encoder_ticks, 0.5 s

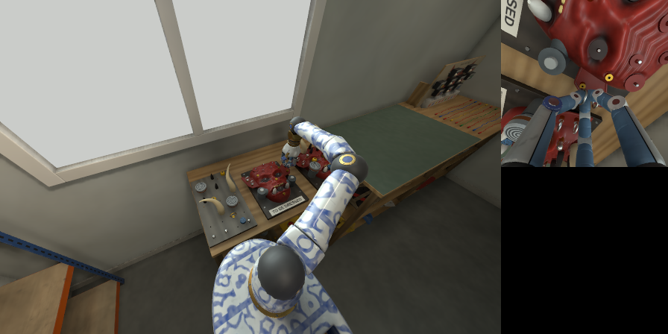R joints -102 -70 -108 74 -65 79 -6, 474 -388 953, 0 1 -100, 100 -6 0, 0, tips 0 -6 147, 6 4 147, -6 4 147. Torso joints 586. Base. Camera 11 111 1612, 60 -34 -72, -49 -87 0
886,1250,820,2894,1305,2947,1985,0,0,-6,147,6,4,147,-6,4,147,586,0,0,2048

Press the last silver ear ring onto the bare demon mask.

881,1245,812,2897,1295,2938,1988,0,0,1,143,-1,-1,142,1,0,142,586,0,0,2048
